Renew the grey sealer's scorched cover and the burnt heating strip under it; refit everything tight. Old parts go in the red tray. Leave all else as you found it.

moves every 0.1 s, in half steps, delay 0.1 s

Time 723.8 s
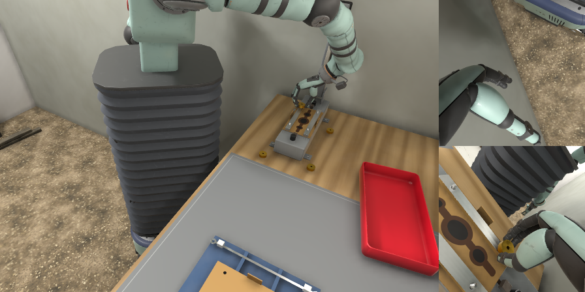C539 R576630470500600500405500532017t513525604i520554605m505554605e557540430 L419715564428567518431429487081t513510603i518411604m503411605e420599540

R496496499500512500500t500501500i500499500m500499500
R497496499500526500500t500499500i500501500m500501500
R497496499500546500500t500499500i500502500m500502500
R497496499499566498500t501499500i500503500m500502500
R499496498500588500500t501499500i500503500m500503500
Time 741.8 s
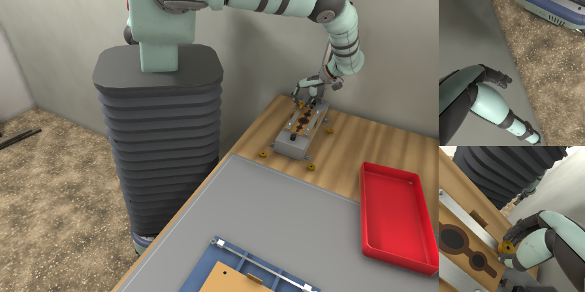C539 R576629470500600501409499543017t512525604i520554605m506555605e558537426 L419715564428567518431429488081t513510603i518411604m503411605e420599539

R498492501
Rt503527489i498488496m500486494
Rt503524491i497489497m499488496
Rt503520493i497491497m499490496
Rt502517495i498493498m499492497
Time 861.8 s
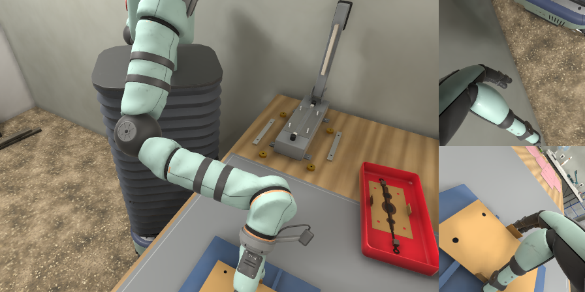C539 R517642311500600500452500412080t513484601i518590604m504588605e462587366 L419715564428567518431429487081t513510603i518411604m503411605e420599539

Rt500519504i499490503m500493501
R501494502t500516503i499489503
R501488502m500492500
R503478501e499494496
R503468501i500489503e496494495
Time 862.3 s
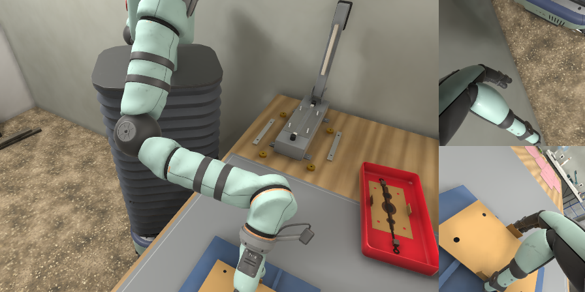C539 R517640311500600500452500412080t513488602i518589604m503588605e462587366 L419715564428567518431429487081t513510603i518411604m503411605e420599539

R501466502e497496497
R501470502e497498499
R501478502e499498498
hold
hold
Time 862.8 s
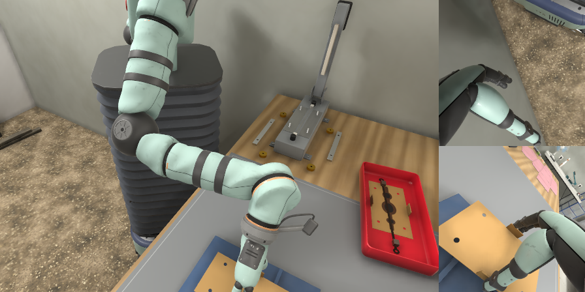C539 R517634311500600500452500412080t513489602i518590604m503588605e461586365 L419715564428567518431429487081t513510603i518411604m503411605e421599540

R503492501
R503474501
R502454506
R511450526500494500500i499487503m500490501
R521456550500486500500
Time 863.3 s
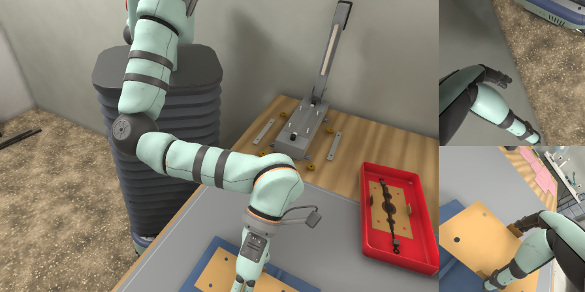C539 R517627312500600500452500412080t513489603i518590604m503589605e461586365 L419715564428567518431429487081t513510603i518411604m503411605e420599540

R530474572500478500500e491514518
R538490589500472500500t498513502e492514520
R540498596500470500500e496518525
R541498598502470499500e502518525
R541498598502470499500e506518523
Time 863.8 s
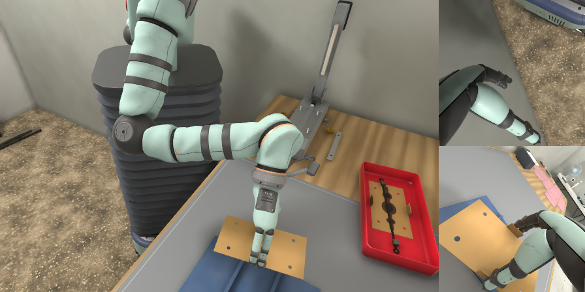C539 R526623333501600500474500403080t513489603i517590604m503589605e460590371 L419715564428567518431429487081t513510603i518411604m503411605e420599540

R540500596502470499500e509518522
R542500596502468499500e515518520
R543498597502468499500e520520521
R541498598502470499500e523518520
R541498598502470499500e528518520
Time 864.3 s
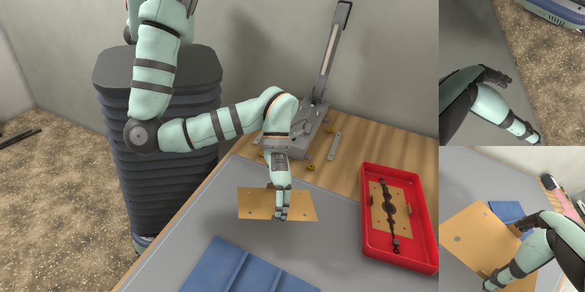C539 R538623362501600500506500400080t513489603i517590604m503589605e464596378 L419715564428567518431429487081t513510603i518411604m503411605e420599539

R540500596502470499500t497512502i500487503e530516520
R540500596502470499500e534516520
R542498596502470499500e539516521
R542498596502468499500e543514522
R540498596502468499500e543512522
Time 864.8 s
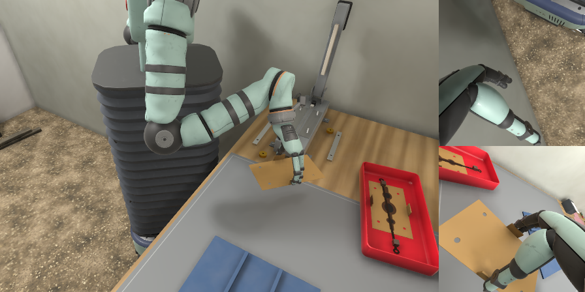C539 R548623386502600501531500405080t512489603i518589604m503589605e472600383 L419715564428567518431429487081t513510603i518411604m503411605e421599540

R540498596502470499500e547512522
R540498594502470499500e552510523
R540498594502470499500e552508523
R540498594502470499500e554504524
R540498594502470499500e557500525
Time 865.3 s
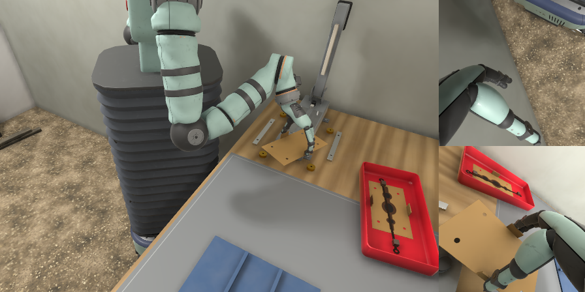C539 R559623412502600502557500418080t512489603i518589604m503589605e485603389 L419715564428567518431429487081t513510603i518411604m503411605e420599539

R542498594502470499500e561496524
R542498594502470499500e563494523
R540498594502468499500t500512502
R540500594504470499500
R539498590504472499500
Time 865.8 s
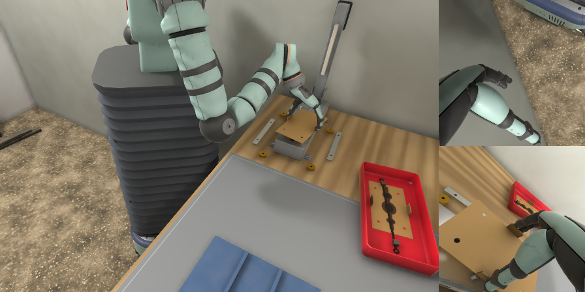C539 R570623438501600502578500438080t512489603i518589604m503589605e502602397 L419715564428567518431429487081t513510603i518411604m503411605e421599540

R535500581502474499500e560480522
R521512552502482499500
R509520522502492499500
R504514505
hold
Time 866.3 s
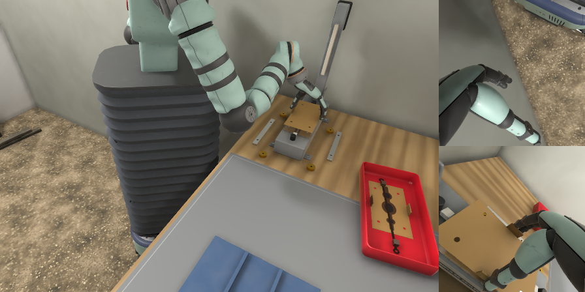C539 R576627453502600503587500451080t512489603i518589604m503589605e514598402 L419715564428567518431429487081t513510603i518411604m503411605e421599540

hold
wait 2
R499498498
R499498496
R499498496
hold
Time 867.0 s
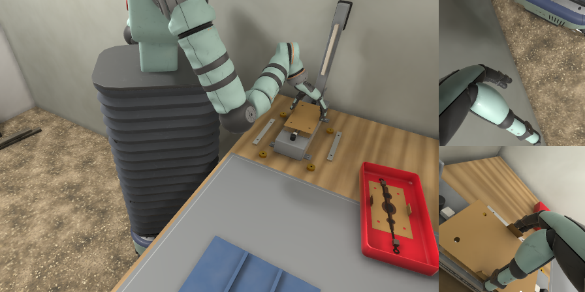C539 R576627453502600504587500451080t512489603i518589604m503589605e514598402 L419715564428567518431429487081t513510603i518411604m503411605e421599540

hold
R498496501499500503500
R497496503499500504500
R497500503
R498502501
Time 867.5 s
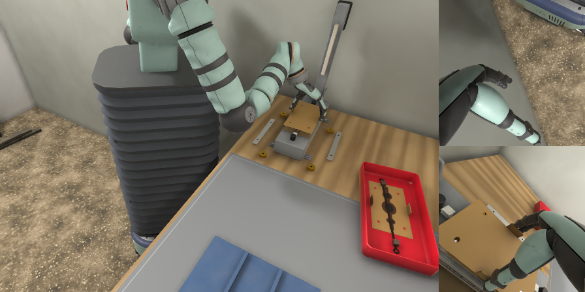C539 R576627453500600503587502451080t512489603i518589604m503589605e514599403 L419715564428567518431429487081t513510603i518411604m503411605e421599540

R499508498
R499512498
R499512498
R500512500
R500510500
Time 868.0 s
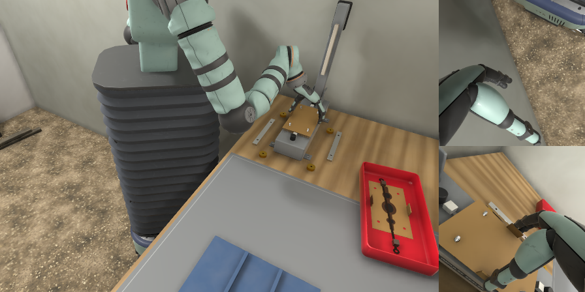C539 R576630453500600503587502451080t512489603i518589604m503589605e514599402 L419715564428567518431429487081t513510603i518411604m503411605e421599540

R500506500t499511502i500486504m501489502
hold
hold
Rt500506501i499493502m500495500
Rt500501500i499500500m500500499
Rt500499500i500501499m500501500
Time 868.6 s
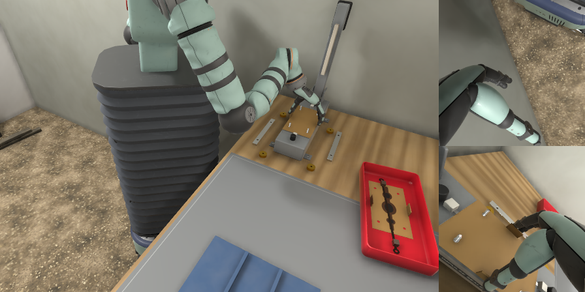C539 R576631453500600503587502451080t513488603i518590604m504589605e514598402 L419715564428567518431429487081t513510603i518411604m503411605e421599540

Rt500498500i500501499m500501500
Rt500499500i500501499m500502500
Rt500499499i500503498m500503498
Rt500493496i500509495m500508496
Ri500509494m500507495
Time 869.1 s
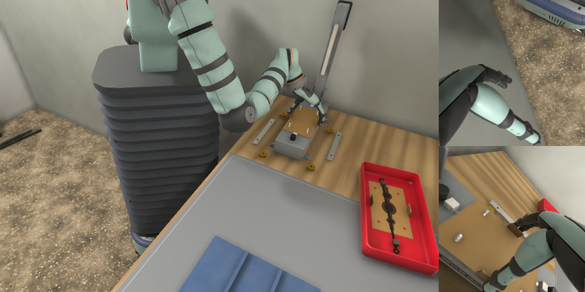C539 R576632453500600503587502451080t513486602i518593602m504592604e514598402 L419715564428567518431429487081t513510603i518411604m503411605e421599540

Rt500495497i500505497m500505497
Rt500499499i500500499
R499486498i500498502
R499468498i500498501e504500505
R500458500i500499501e503500509
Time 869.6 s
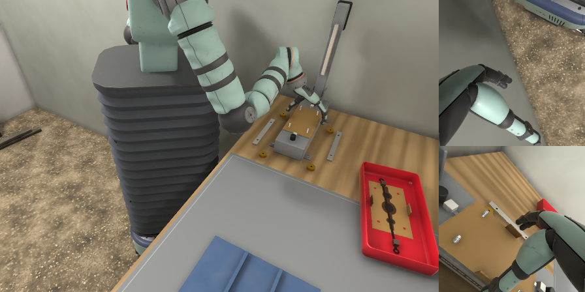C539 R576630453500600503587502451080t513480598i518599598m504599600e514599402 L419715564428567518431429487081t513510603i518411604m503411605e421599540

R500458500e501502515
R500470500498500501500
R500486500
hold
R499498498
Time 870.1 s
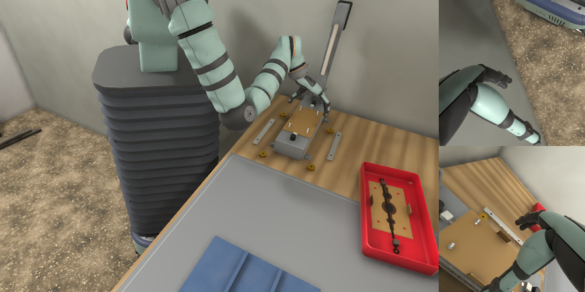C539 R576623453499600503587502451080t513480598i518598599m504599600e514599405 L419715564428567518431429487081t513510603i518411604m503411605e421599540

hold
Rt500501500m500499500
Rt500502502i498497502m499486502
Rt500505503i497494503m500456493
Rt501508504i496492504m501443473
Rt500508503i497493503m502457465
Ri498496502m501480472
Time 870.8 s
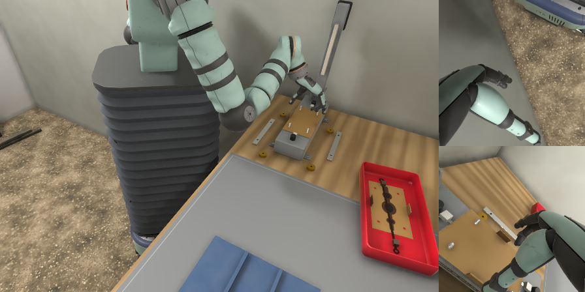C539 R576623453499600503587502451071t513486602i514592602m504548586e514599405 L419715564428567518431429487081t513510603i518411604m503411605e421599540

hold
Rm500498494
Rm500499496
Rt500504502i500494502
R515500493500498500500t500510499i499488497
